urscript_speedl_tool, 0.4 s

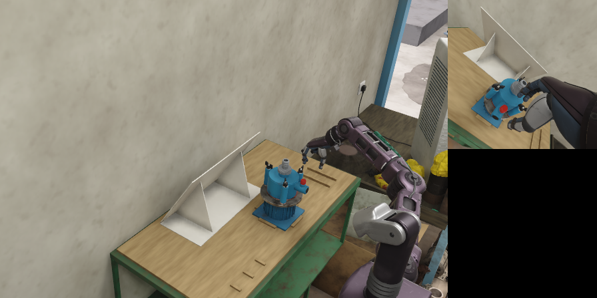R 353 941 1385, 0 100 0, -80 0 60, 45, tips 13 11 105, 22 68 107, 5 69 106, -8 34 53, -18 33 48. Base. Camera 1238, 2 54 84, 100 -5 0

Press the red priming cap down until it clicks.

speedl(in_tool([-0.002, -0.035, -0.029, 0.00, 0.00, 0.00]), a=5)
rq_move(65)
set_thumb([0.000, 0.000, 0.000])
set_index([-0.003, 0.011, -0.003])
set_middle([0.000, 0.008, -0.001])
set_ring([0.001, -0.002, 0.007])
set_little([0.000, 0.000, 0.000])
set_base([0.000, 0.000, 0.000])
